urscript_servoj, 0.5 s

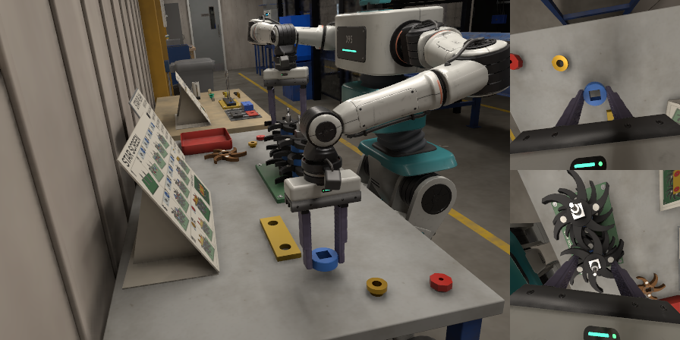R joints 100 18 -91 113 -81 88 30, 341 -16 968, 0 0 -100, 90 -43 0, 80. L joints 77 76 -90 81 -91 77 -85, 433 532 838, 0 0 -100, 100 0 0, 52. Torso joints 360. Base. Camera 657 1160 1272, -16 -92 -35, -98 20 -8
servoj([1.7370, 0.3098, -1.5928, 1.9724, -1.4130, 1.5362, 0.5269]) # right
rq_move(96) # right
servoj([1.3461, 1.3341, -1.5731, 1.4201, -1.5902, 1.3450, -1.4808]) # left
rq_move(150) # left
set_torso([0.360])
set_base([0.000, 0.000, 0.0000])

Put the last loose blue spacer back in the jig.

servoj([1.7356, 0.3097, -1.5944, 1.9730, -1.4152, 1.5347, 0.5270]) # right
rq_move(62) # right
servoj([1.3743, 1.3445, -1.5520, 1.4343, -1.5904, 1.3963, -1.4781]) # left
rq_move(170) # left
set_base([0.000, 0.000, 0.0003])
